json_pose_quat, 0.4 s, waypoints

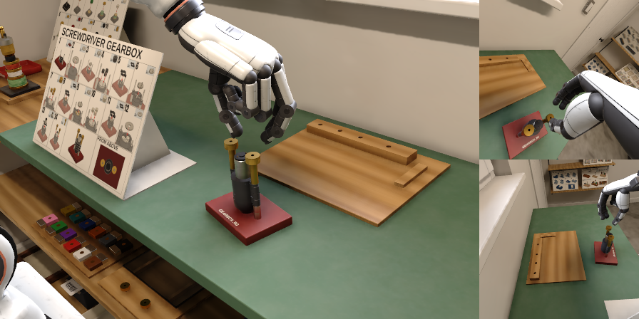R 514 -74 194, 0 -1 -100, 45 -89 1, 34, tips 21 39 176, 34 94 178, 9 94 178, -14 57 94, -30 56 84. Base. Camera -20 -633 566, 58 65 -49, 71 -70 -8
{"arm": {"position": [0.514, -0.074, 0.194], "rotation": [0.006, 0.973, 0.230, 0.000], "gripper": 0.034, "thumb": [0.021, 0.039, 0.176], "index": [0.034, 0.094, 0.178], "middle": [0.009, 0.094, 0.178], "ring": [-0.014, 0.057, 0.094], "little": [-0.030, 0.056, 0.084]}, "base": [0.000, 0.000, 0.000]}

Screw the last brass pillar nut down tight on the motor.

{"arm": {"position": [0.547, -0.080, 0.261], "rotation": [0.005, 0.973, 0.231, -0.002], "gripper": 0.064, "thumb": [0.021, 0.024, 0.177], "index": [0.034, 0.109, 0.178], "middle": [0.009, 0.109, 0.178], "little": [-0.030, 0.055, 0.085]}}
